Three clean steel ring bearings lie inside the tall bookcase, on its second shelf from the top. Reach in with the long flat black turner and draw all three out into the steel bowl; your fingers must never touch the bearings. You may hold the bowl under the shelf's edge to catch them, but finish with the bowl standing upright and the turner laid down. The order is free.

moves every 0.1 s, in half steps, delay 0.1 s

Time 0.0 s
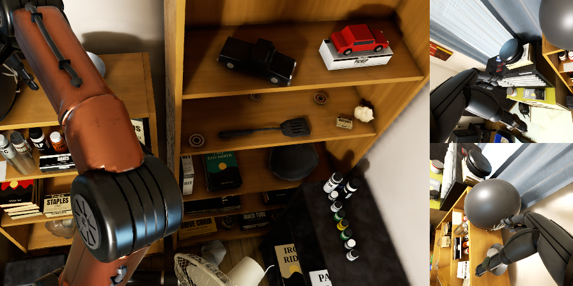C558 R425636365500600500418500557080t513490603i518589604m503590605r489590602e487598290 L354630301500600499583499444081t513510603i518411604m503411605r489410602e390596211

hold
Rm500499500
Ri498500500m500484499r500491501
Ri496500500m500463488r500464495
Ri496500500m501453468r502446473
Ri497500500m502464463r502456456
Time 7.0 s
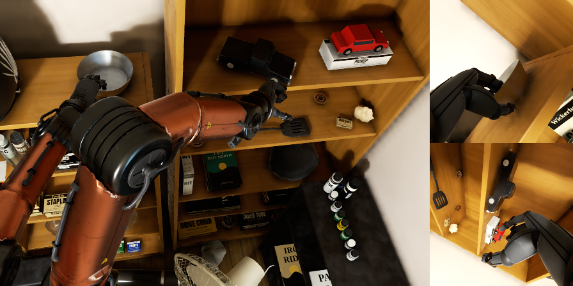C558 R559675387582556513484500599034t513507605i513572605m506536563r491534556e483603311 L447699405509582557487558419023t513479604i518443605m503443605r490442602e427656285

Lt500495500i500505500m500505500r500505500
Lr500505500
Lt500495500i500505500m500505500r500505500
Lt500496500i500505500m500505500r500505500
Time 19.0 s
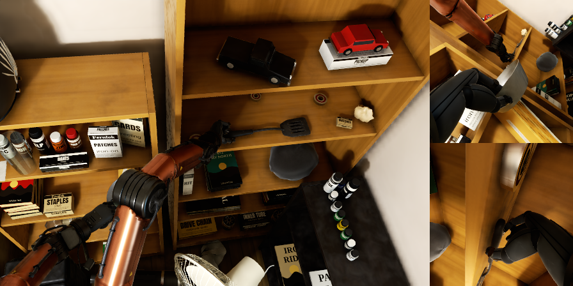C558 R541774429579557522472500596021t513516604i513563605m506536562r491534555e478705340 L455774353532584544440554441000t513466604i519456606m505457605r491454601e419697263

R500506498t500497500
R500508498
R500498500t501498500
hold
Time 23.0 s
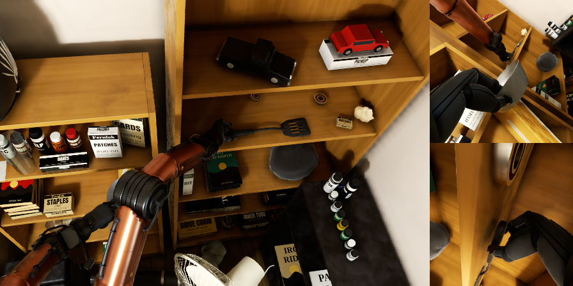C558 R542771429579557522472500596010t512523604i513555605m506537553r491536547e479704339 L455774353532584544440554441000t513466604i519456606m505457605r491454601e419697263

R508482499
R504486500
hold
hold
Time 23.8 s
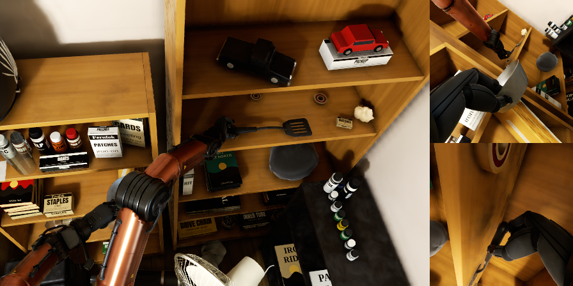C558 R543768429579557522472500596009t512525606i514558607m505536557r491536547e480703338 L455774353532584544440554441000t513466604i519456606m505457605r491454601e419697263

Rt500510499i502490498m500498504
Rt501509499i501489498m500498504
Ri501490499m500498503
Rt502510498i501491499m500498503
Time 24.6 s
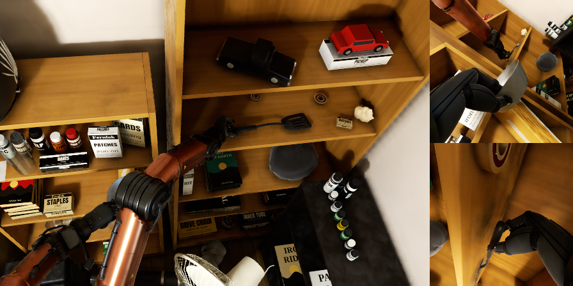C558 R543768429579557522472500596006t512527606i518559608m505533564r491536547e480703338 L455774353532584544440554441000t513466604i519456606m505457605r491454601e419697263

Rt505528489
Rt504521492i499480497m500499505
Rt503518492i498478496m500499504
Rm500499504
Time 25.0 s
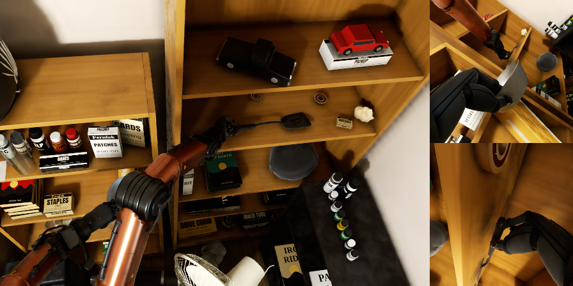C558 R543768429579557522472500596002t513533605i520564609m505532571r491536547e480703338 L455774353532584544440554441000t513466604i519456606m505457605r491454601e419697263

Rt504519492m500499504
hold
hold
R500498496500500498500
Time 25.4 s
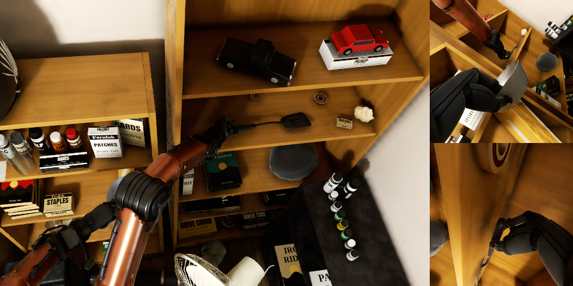C558 R543768429579557522472500596002t513532605i519562609m505531574r491536547e480703338 L455774353532584544440554441000t513466604i519456606m505457605r491454601e419697263

R501496494502498496500
R503490490503494490500
R504486484503490486500
R506486477502488482500 Lt505469482i497521489r500504498
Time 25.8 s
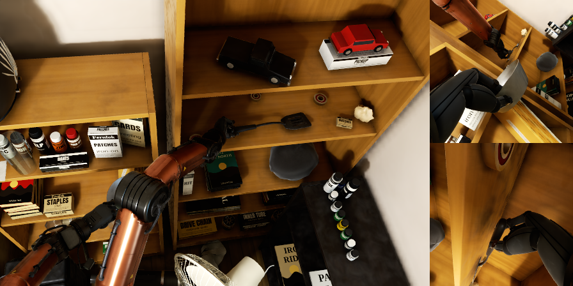C558 R544767427581552527468501595002t514531605i519562609m505531574r491536547e480701336 L455774353532584544440554441000t513466604i519456606m505457605r491454601e419697263

R510484475504486480500
R512484475504482480500
R514482475502480480500
R518484474498478482500
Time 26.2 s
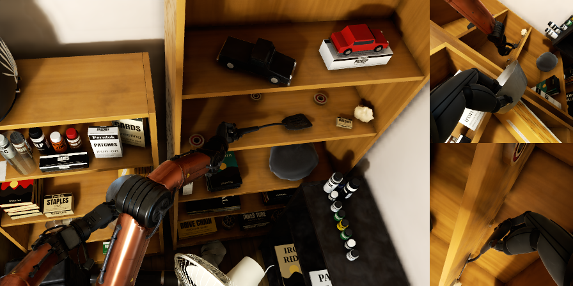C558 R546763422584538538457505590002t514531605i519562609m505531574r491536547e482698332 L455774353532584544440554441000t514466604i518456606m505458605r490455601e419697263

R520484476497476486500
R520486480497476488500
R518488482497478490500
R515492489497484492500
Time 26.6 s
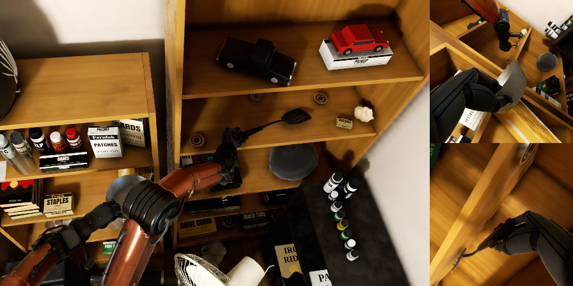C558 R550760418579532552442511581003t514531605i519562608m505531574r491536547e487696328 L455774353532584544440554441000t514466604i518456606m505458605r490455601e419697263

R509494491497490494500
R504498496
hold
hold
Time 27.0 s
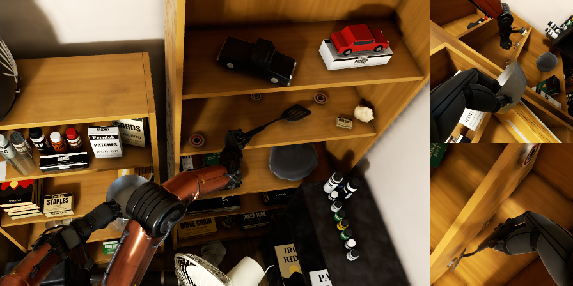C558 R551760417577531555439514578003t514531605i519562608m505531574r491536547e488696328 L455774353532584544440554441000t514466604i518456606m505458605r490455601e419697263

hold
hold
Lt503469482r500502499
R500496500
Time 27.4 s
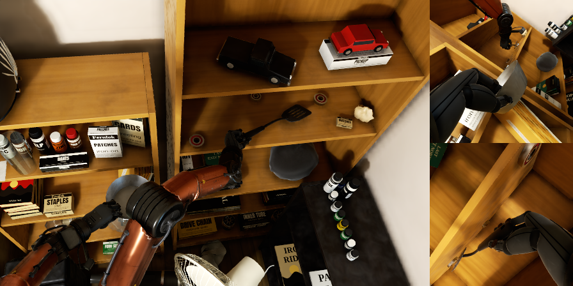C558 R552760417578531555439514578003t514531605i519562608m505531574r491536547e488696328 L455774353532584544440554441000t514466604i518456606m505458605r490455601e419697263

hold
hold
hold
R501496494500496496500
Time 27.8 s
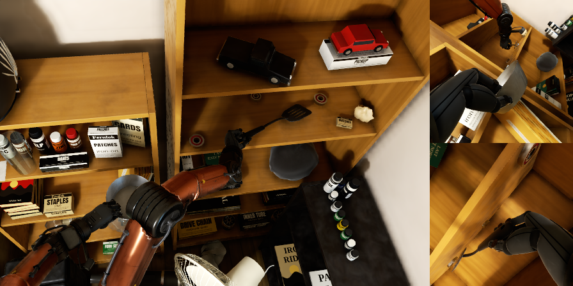C558 R552759417578531555439514578003t514531605i519562608m505531574r491536547e488696328 L455774353532584544440554441000t514466604i518456606m505458605r490454601e419697263

R505494487495492492500
R512492479491484485500
R517490472488478479500
R525488467485474473500
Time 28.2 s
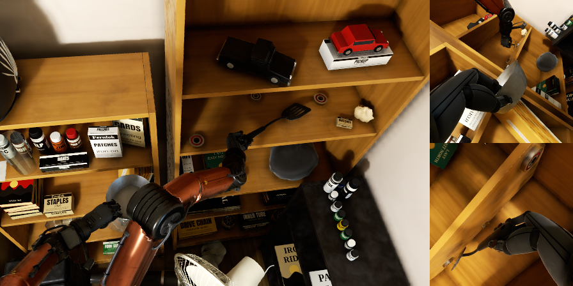C558 R554758414574527562433525570003t514531605i519562608m505531574r491536547e489695326 L455774353532584544440554441000t514466604i518456606m505458605r490454601e419697263

R527486465483472471500
R529486465483470469500
R531486467485470467500
R531488467485470469500
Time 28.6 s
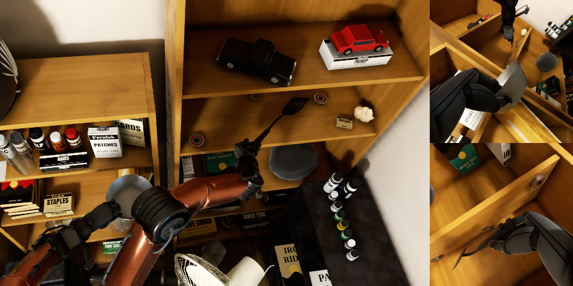C558 R560755407564520574428549549003t514531605i519562608m505531574r491536547e491696324 L455774353532584544440554441000t514466604i518456606m505458605r490454601e419697263

R531488465485470469500
R527488463485470467500
R526488461485472467500
R526488461485472467500 L504500502
